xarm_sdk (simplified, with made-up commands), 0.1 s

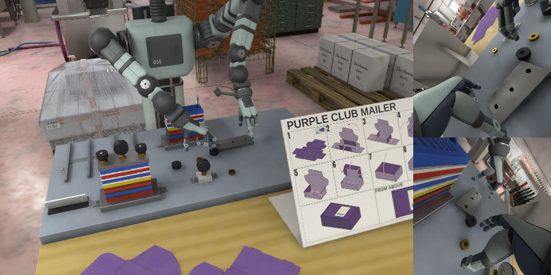R 566 14 54, 0 0 -100, 14 99 0, 68, tips 13 -1 104, 20 80 105, 5 80 105, -8 34 55. L 504 206 50, 0 0 -100, -100 -4 0, 61, tips 13 11 103, 13 -89 104, 5 -36 63, -8 -34 56. Base. Camera 1526 -210 648, -84 22 -49, 28 96 -4
right.set_servo_cartesian([566.3, 14.0, 54.0, -180.0, -0.2, 172.2])
right.set_gripper_position(719)
right.move_thumb(13.0, -1.0, 104.2)
right.move_index(20.4, 79.7, 105.1)
right.move_middle(5.2, 79.8, 105.1)
right.move_ring(-8.1, 34.1, 55.0)
left.set_servo_cartesian([504.1, 205.7, 49.6, 179.9, 0.2, -87.6])
left.set_gripper_position(642)
left.move_thumb(12.6, 10.6, 103.2)
left.move_index(12.8, -89.3, 103.7)
left.move_middle(5.4, -36.4, 62.7)
left.move_ring(-8.1, -34.0, 55.6)
base.move(0.0, 0.0, 0.0)

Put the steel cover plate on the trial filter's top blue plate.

right.set_servo_cartesian([566.4, 14.2, 53.9, -180.0, -0.2, 172.2])
right.set_gripper_position(718)
right.move_thumb(13.0, -1.4, 104.2)
right.move_index(20.4, 79.5, 105.2)
right.move_middle(5.2, 79.6, 105.1)
right.move_ring(-8.1, 34.0, 54.9)
left.set_servo_cartesian([502.7, 209.7, 33.2, 179.8, 0.2, -87.6])
left.set_gripper_position(535)
left.move_thumb(12.6, 2.8, 104.1)
left.move_index(12.8, -84.6, 104.8)
left.move_middle(5.5, -36.3, 62.5)
left.move_ring(-8.1, -34.0, 55.7)
base.move(-0.1, -0.1, 0.0)
